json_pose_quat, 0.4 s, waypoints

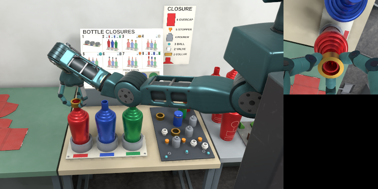R 485 459 238, 1 1 -100, -92 38 0, 34, tips 0 -24 152, 21 12 152, -23 13 151. Base. Camera -422 391 839, 82 -18 -54, -19 -98 2
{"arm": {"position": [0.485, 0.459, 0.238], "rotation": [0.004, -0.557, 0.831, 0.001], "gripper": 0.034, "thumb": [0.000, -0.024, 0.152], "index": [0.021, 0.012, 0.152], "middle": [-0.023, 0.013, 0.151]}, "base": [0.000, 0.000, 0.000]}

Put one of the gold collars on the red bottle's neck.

{"arm": {"position": [0.485, 0.459, 0.219], "gripper": 0.019, "thumb": [0.000, 0.011, 0.130], "index": [-0.022, -0.011, 0.117], "middle": [0.019, -0.010, 0.117]}}
